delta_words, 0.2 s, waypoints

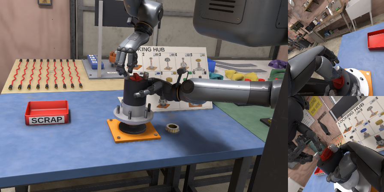R -1 341 931, -95 26 -15, -15 0 99, 77, tips 17 0 124, 28 94 125, 6 95 124, -17 93 121. L -39 266 921, 1 100 1, 56 -1 83, 25, tips 17 -26 124, 25 -68 125, 6 -67 125, -13 -41 66. Base. Camera 505, 3 36 93, 100 -8 0

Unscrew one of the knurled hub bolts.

R right 1 away 1 tipaway 0 close 14t503543495i498475499m500486499r500494500 L right 1 away 1 cw 27 open 1t500500500i500500500m500500500r500500500 B500500500
